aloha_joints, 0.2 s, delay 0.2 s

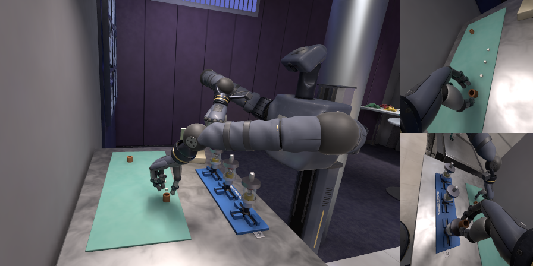R joints 120 41 -99 127 92 -55 39, 404 -28 1018, 0 0 -100, 61 79 0, 14, tips 15 32 124, 24 62 125, 6 60 125, -10 42 56, -22 41 51. L joints 105 35 -113 83 113 -41 -13, 626 108 911, 0 -1 -100, -61 79 -1, 31, tips 15 -24 124, 24 -70 125, 6 -70 125, -10 -40 66, -22 -39 60. Torso joints 601. Base. Camera 777 749 1281, -35 -90 -27, -94 34 8
[1.838, 0.611, -1.980, 1.453, 1.966, -0.709, -0.221, 0.32, 0.015, -0.024, 0.124, 0.024, -0.070, 0.125, 0.006, -0.070, 0.125, -0.010, -0.040, 0.066, -0.022, -0.039, 0.060, 2.086, 0.711, -1.721, 2.219, 1.603, -0.960, 0.685, 0.14, 0.015, 0.032, 0.124, 0.024, 0.062, 0.125, 0.006, 0.060, 0.125, -0.010, 0.042, 0.056, -0.022, 0.041, 0.051, 0.601, 0.000, 0.000, 0.000]

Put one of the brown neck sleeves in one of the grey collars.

[1.797, 0.608, -1.991, 1.454, 1.937, -0.667, -0.217, 0.16, 0.015, -0.033, 0.125, 0.024, -0.060, 0.126, 0.006, -0.061, 0.125, -0.010, -0.040, 0.066, -0.021, -0.039, 0.060, 2.077, 0.711, -1.762, 2.240, 1.553, -0.927, 0.712, 0.19, 0.015, 0.029, 0.124, 0.024, 0.065, 0.125, 0.006, 0.062, 0.125, -0.010, 0.041, 0.056, -0.021, 0.041, 0.051, 0.600, 0.000, 0.000, 0.000]
